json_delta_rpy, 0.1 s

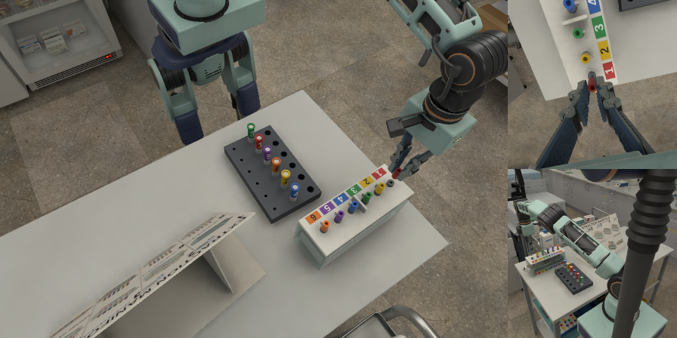R 691 100 179, 0 -1 -100, -100 -2 0, 13. Base. Camera 839 -354 792, -43 28 -86, 54 84 0

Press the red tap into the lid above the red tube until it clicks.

{"arm": {"position": {"x": 0.8, "y": -0.6, "z": -7.1}, "rotation": {"roll": 0.5, "pitch": -0.1, "yaw": -0.1}, "grip": 0.00}}
